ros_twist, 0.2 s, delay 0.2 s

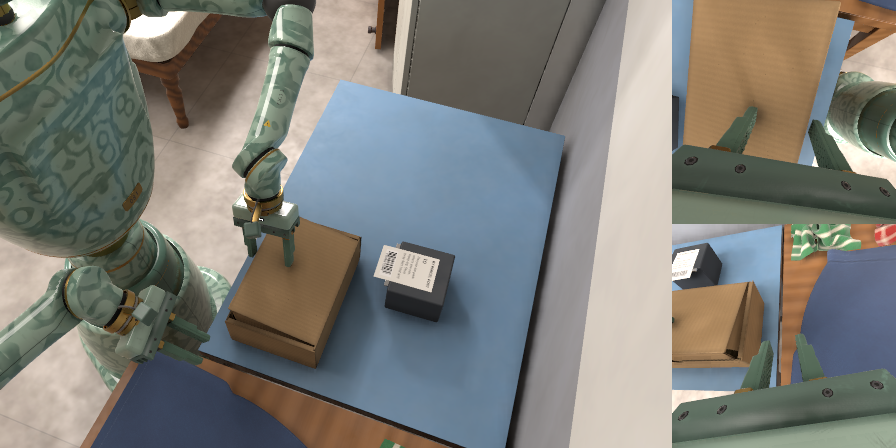R 404 -222 144, 73 12 -67, 18 -98 1, 30. L 434 2 117, 10 -24 -96, -99 -1 -11, 66. Base. Camera 751 -496 1063, -20 53 -83, 94 35 0

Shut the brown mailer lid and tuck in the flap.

right_twist: {linear: {x: 0.000, y: 0.000, z: 0.000}, angular: {x: 0.00, y: 0.00, z: 0.00}}
right_gripper: {position: 0.030}
left_twist: {linear: {x: 0.002, y: 0.002, z: -0.010}, angular: {x: 0.00, y: 0.10, z: 0.00}}
left_gripper: {position: 0.066}
cmd_vel: {linear: {x: 0.000, y: 0.000}, angular: {z: 0.00}}
